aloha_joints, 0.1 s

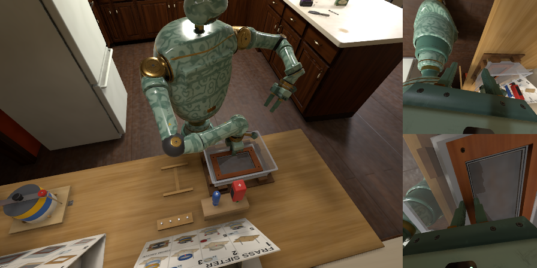R joints 71 22 -92 104 -148 104 -13, 388 -51 36, 1 -1 -100, 90 -43 1, 20. L joints 21 72 -27 126 121 -84 -58, 341 249 136, -2 -55 -83, 87 -42 26, 57. Torso joints 357. Base. Camera 721 -485 854, -50 36 -78, 61 79 -2
[0.375, 1.263, -0.467, 2.191, 2.115, -1.463, -1.019, 0.52, 1.239, 0.380, -1.600, 1.821, -2.589, 1.813, -0.232, 0.18, 0.357, 0.000, 0.000, 0.000]

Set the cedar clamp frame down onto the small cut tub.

[0.375, 1.262, -0.467, 2.190, 2.115, -1.464, -1.020, 0.52, 1.251, 0.378, -1.617, 1.816, -2.571, 1.791, -0.219, 0.32, 0.357, 0.000, 0.000, 0.000]
